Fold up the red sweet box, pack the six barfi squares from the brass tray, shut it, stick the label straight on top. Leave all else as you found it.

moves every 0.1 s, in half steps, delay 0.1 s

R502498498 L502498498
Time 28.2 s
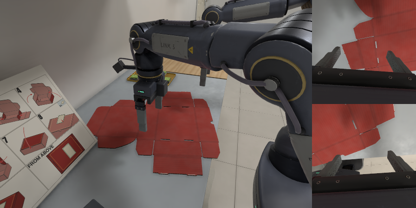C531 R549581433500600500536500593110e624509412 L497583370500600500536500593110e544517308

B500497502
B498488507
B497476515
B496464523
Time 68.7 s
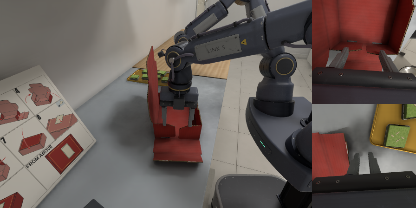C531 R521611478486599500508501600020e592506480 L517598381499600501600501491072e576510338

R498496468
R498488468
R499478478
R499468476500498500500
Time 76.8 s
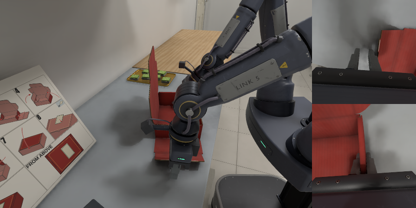C531 R519611436438578503507501600010e595499446 L511609342487599501508500600020e582507330

hold
L503496514500498500500
L507490526500496500500
L506478532
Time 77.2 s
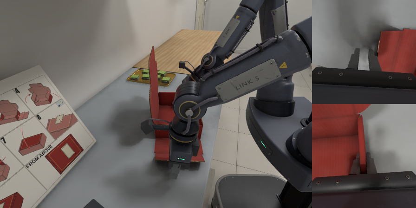C531 R519611436438578504506500600010e595499445 L512609343487599501507500600020e583506331

L504466530
L504456536
L502450540
L502450544
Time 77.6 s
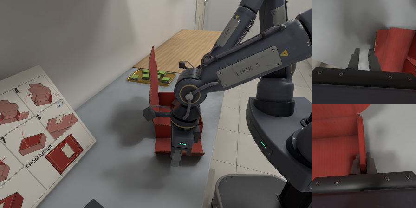C531 R519611436438578503506501600010e595499446 L513601349487599501506500600020e586504333

L501450550
L501454556
L501460558500500500508
L501466560
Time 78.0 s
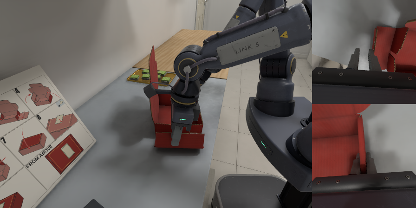C531 R519611436438579503506501600010e595499446 L513592360487599501506500600020e588502337

L503472562500500500520
L503482556
L501492550500500502530
L502500544502500508500
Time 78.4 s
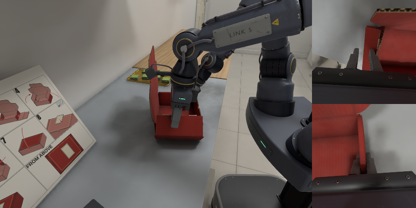C531 R519611436438579503506501600010e595499446 L514586371487599500506501600038e588501341

L502506540503500514514
L502514532503500518500
L503520528501500520504
L501526522501500522500
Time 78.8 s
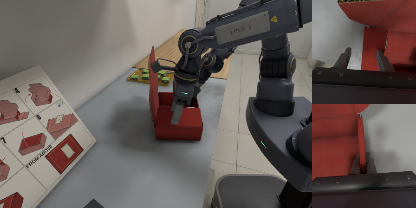C531 R519611436438579503506501600010e595499446 L514588379477597502506500600063e591500343

L501528518501500522500
L501530512501500522500
L502530508501500524496
L501528510501500522500
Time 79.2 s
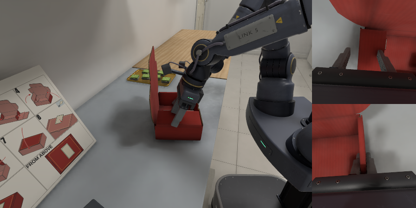C531 R518611436438579503506501600010e595499445 L514594382461592502506500600064e594498346

L501526514501500520483
L499526514499500518500
L499524510499502518486
L500526504501502516500
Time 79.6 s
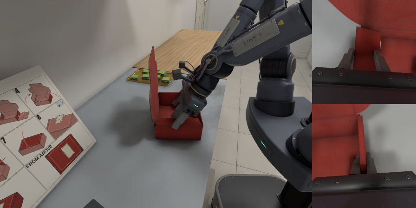C531 R518611436438578503506500600010e595499445 L514599385447585503506500600041e596497354

L500530500501500514491
L500532496501500512500
L500536498501502512490
L498530492500500508490
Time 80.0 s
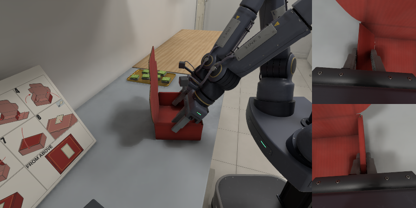C531 R518611436438578504506500600010e595499445 L515604383439579503506500600026e600499372

L499524490500500504485
L499520486
hold
L498520498498500496495
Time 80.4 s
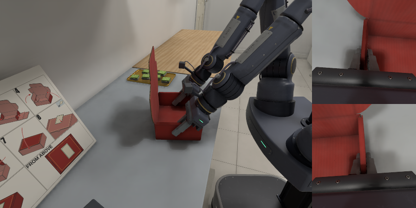C531 R518611436438578504505499600010e595499444 L515606382435576504506500600012e603503386

L498528498498500496500
L498534500
L498532500
L498526500
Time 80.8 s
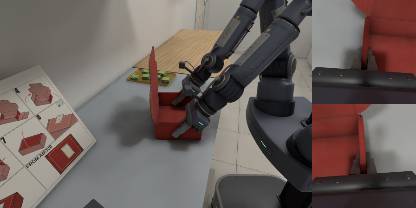C531 R518611436438578503506500600010e595499445 L515609381436576503506500600009e601505390

L498524502
hold
L498520502500502500500
hold
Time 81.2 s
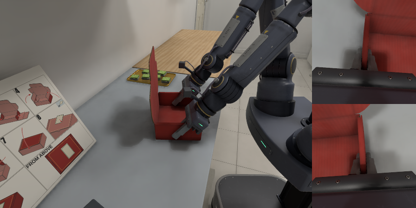C531 R518611436438579503506501600010e595499446 L515610381437577503505500600009e600504388

hold
hold
hold
hold
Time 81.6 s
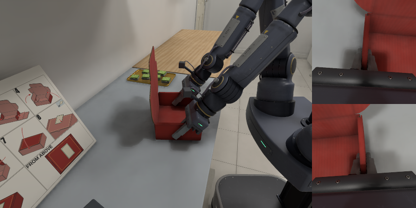C531 R518611436438579503506501600010e595499446 L515610381437578503506500600009e600504388

hold
hold
hold
hold
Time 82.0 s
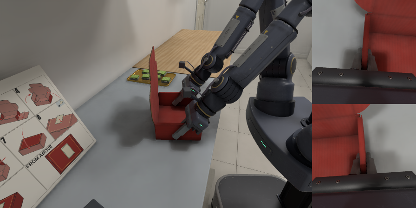C531 R518611436438579503506501600010e595499446 L515610381437578503506500600009e600504388

L498520502
L498522502
L498524502
L496526502
